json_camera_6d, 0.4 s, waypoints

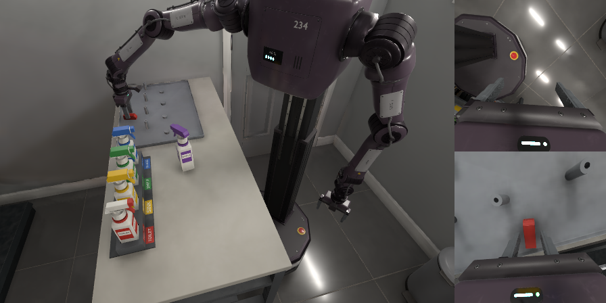R -503 -195 1277, 0 72 69, 1 69 -72, 42. L 502 299 1216, 1 72 70, 80 42 -44, 110. Base. Camera 1625, 0 -72 -69
{"right": {"position": [-0.503, -0.195, 1.277], "rotation": [1.000, -0.012, 0.008, 0.014, 0.690, -0.724], "gripper": 0.042}, "left": {"position": [0.502, 0.299, 1.216], "rotation": [0.606, -0.559, 0.566, 0.795, 0.418, -0.439], "gripper": 0.110}, "base": [0.000, 0.000, 0.000]}

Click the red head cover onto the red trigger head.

{"right": {"position": [-0.503, -0.185, 1.286], "rotation": [1.000, -0.008, 0.004, 0.009, 0.693, -0.721], "gripper": 0.002}, "left": {"position": [0.503, 0.300, 1.215], "rotation": [0.606, -0.559, 0.565, 0.795, 0.420, -0.437], "gripper": 0.110}, "base": [0.000, 0.000, 0.000]}
